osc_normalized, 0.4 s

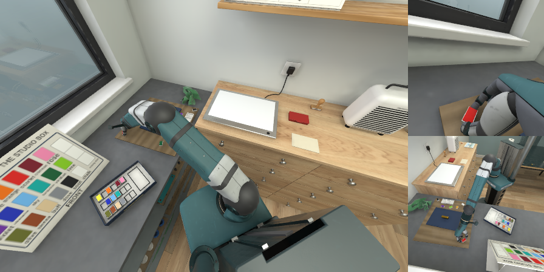R 684 416 31, 0 45 -90, 100 1 0, 15, tips 15 25 124, 15 66 125, 6 44 70. Base. Camera 8 146 710, 54 -22 -81, -37 -93 0

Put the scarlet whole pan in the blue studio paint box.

[-0.001, -0.001, 0.089, 0.000, 0.000, 0.000, 1.00, 0.004, -0.012, 0.005, -0.005, 0.021, 0.005, 0.000, 0.001, -0.013, 0.000, 0.000, 0.000]
